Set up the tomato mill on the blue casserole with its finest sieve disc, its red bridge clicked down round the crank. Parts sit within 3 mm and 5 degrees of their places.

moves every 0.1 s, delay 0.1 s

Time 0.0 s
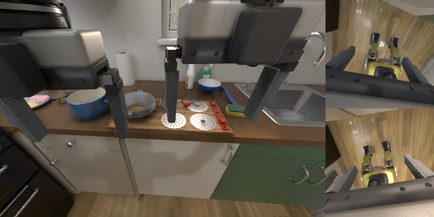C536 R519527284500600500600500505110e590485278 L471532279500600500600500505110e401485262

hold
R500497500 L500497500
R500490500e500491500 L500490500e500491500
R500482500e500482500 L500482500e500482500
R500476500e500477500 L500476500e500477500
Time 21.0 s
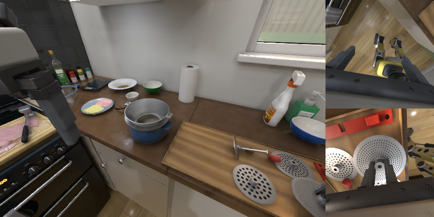C536 R607593279500600500457500410021e626546210 L454532276500600500600500505110e388494253

hold
hold
hold
B500500505
B500500518
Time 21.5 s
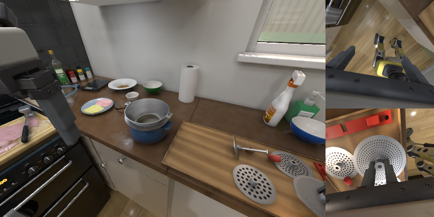C536 R607591279500600500457500410021e626546210 L454532276500600500600500505110e388494253

R499500501 B500500533
B500500539
B500500532
hold
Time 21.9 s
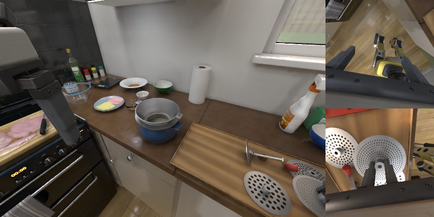C536 R607591279500600500457500410021e627546209 L454532276500600500600500505110e388494255

R501500499
hold
hold
hold
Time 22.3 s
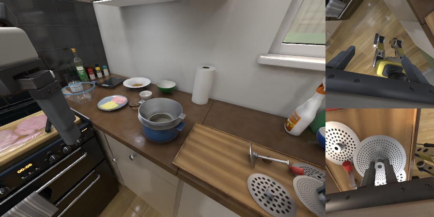C536 R607592279500600500457500410021e626546210 L454532276500600500600500505110e388494253

R498492501
R495483503
R487475509
R477472517
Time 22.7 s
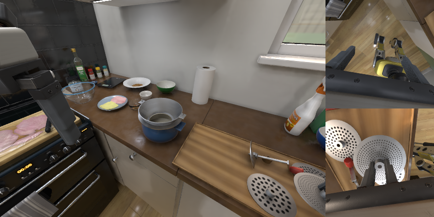C536 R605587280500600500456500410021e627545212 L454532276500600500600500505110e388494253

R468473523500501500500
R462476527
R459480529500501500500
R458483531500501500500
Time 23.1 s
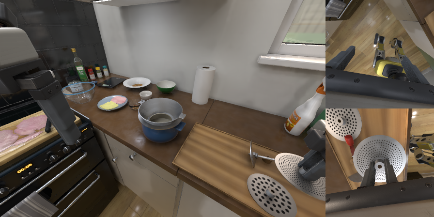C536 R591576290500600500456500410021e630537228 L454532276500600500600500505110e388494253

R458486531500502501500
R457488531e486470552
R457490531
R457490531501501500500
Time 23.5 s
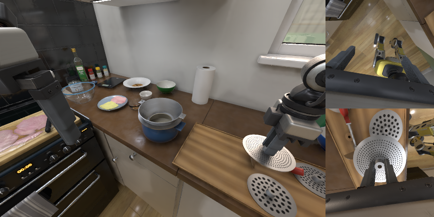C536 R573570303500600499454499411021e627525252 L454532276500600500600500505110e388494253

R457492531
R457492532500501500500
R456493532500502500500
R456493532
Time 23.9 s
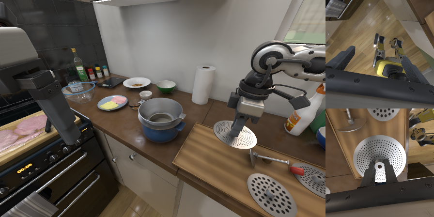C536 R555567317500600499452499412021e615515273 L454532276500600500600500505110e388494253

R457494531501501501500e460487534
R457494532501501501500
R457495532
R456495532501501500500
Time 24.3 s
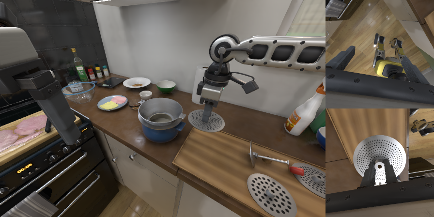C536 R536564330500600499450499413021e598510288 L454532276500600500600500505110e388494253

R456496532501501500500
R457496532501501500500
R457498532500501500500
R458501531
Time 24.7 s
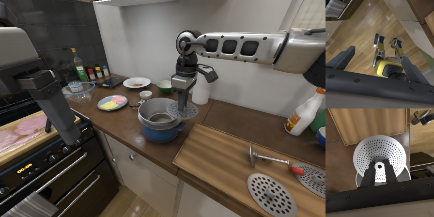C536 R517563344500600500449499414021e577510299 L454532276500600500600500505110e388494253

R461510529501501500500
R467518525
R477527519501501500500
R485533513
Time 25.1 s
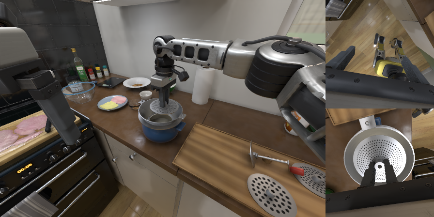C536 R501568355500600499448499415021e553515303 L454532276500600500600500505110e388494253

R493530508
R498522503
R501511501
hold
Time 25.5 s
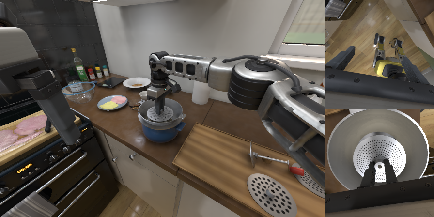C536 R498580358500600500447500415021e546522304 L454532276500600500600500505110e388494253

hold
hold
R501505500500501500500
R501511501
R501517501
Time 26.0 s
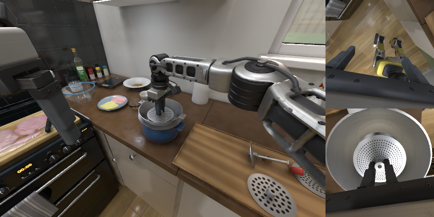C536 R498581358500600500447500415021e547523304 L454532276500600500600500505110e388494253

R501518500
R500515500
R500510500
R500505500
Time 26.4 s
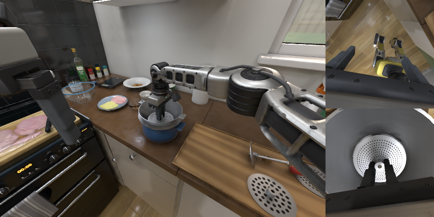C536 R498588358500600500447500415021e547527305 L454532276500600500600500505110e388494253

hold
hold
hold
R500500500500500500513
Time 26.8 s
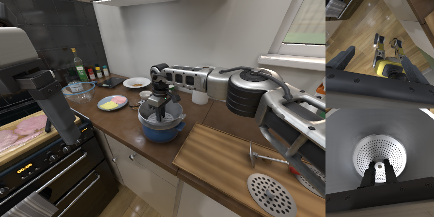C536 R498589358500600500447500415021e547527305 L454532276500600500600500505110e388494253

hold
hold
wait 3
R500492500
R501482499
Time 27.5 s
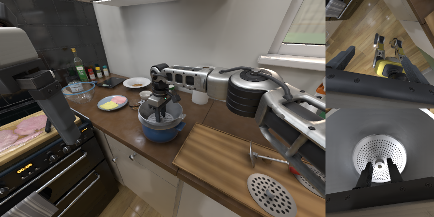C536 R498589358500600500447500415034e547527305 L454532276500600500600500505110e388494253

R504469497
R509460495
R518460489501499501500
R528466484503498502500e547471494
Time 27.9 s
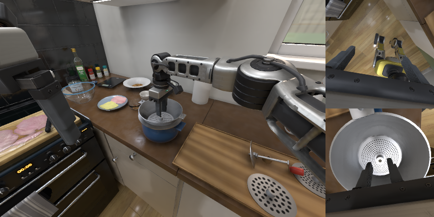C536 R500577357500600500447500415034e550521304 L454532276500600500600500505110e388494253

R537475479506498502500
R543483475508497503500
R546492473508497503500
R546497472508497503500
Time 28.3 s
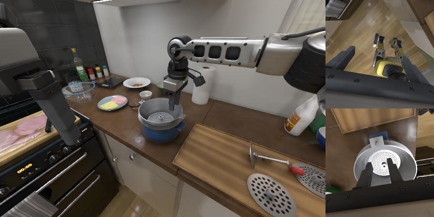C536 R515566348496600509449506414034e574510300 L454532276500600500600500505110e388494253

R546502472508497503500
R546503472509497504500
R546504472508497504500
R546505472508498504500
